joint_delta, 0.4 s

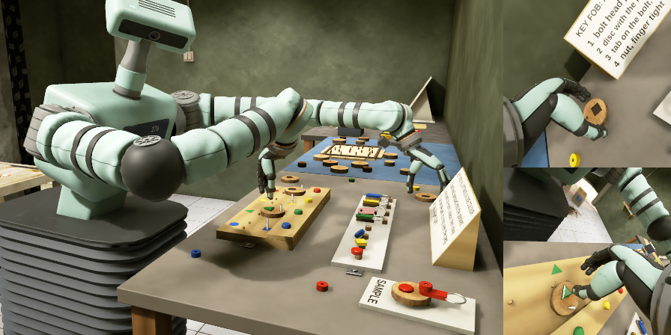R joints 97 47 -56 96 146 -97 -24, 489 -17 859, 0 0 -100, -55 83 -1, 30, tips 13 18 104, 20 61 105, 5 61 105. L joints 102 46 -70 38 104 -63 21, 809 256 820, 0 0 -100, -98 19 0, 61, tips 12 -3 104, 20 -76 105, 5 -76 105. Torso joints 91. Base. Camera 776 -846 1118, -36 91 -23, 93 37 1

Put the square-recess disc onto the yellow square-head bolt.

R500499500499500500499501t500500500i500500500m500500500 L491497500501494510498501t500500500i500500500m500500500 B500500500
